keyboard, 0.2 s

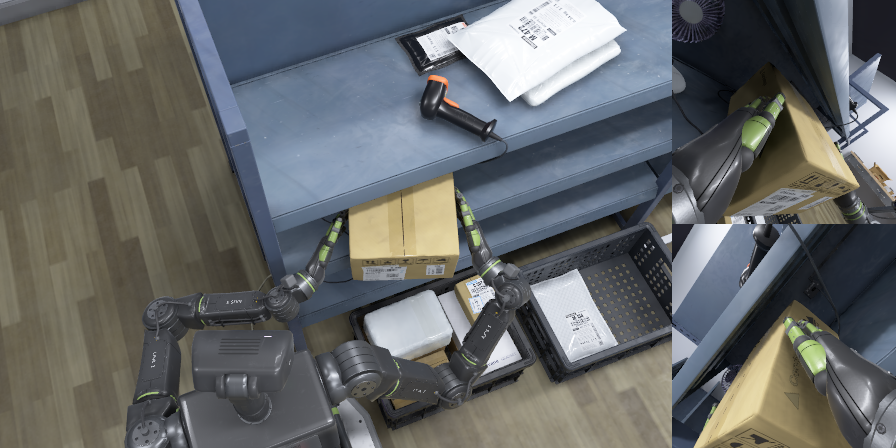R 166 1417 722, -97 -4 25, 25 -14 96, 30, tips 55 104 74, 27 144 96, 4 155 100, -18 146 96, -40 122 85. L -7 1427 681, 99 0 11, 11 9 -99, 31, tips 56 -104 74, 27 -144 96, 4 -156 99, -18 -145 97, -40 -123 85. Camera 2211, -4 89 46, 100 5 0

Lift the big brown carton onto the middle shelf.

R> a5 r1 w44 q5 x15 L> a1 f1 w31 q5 x15
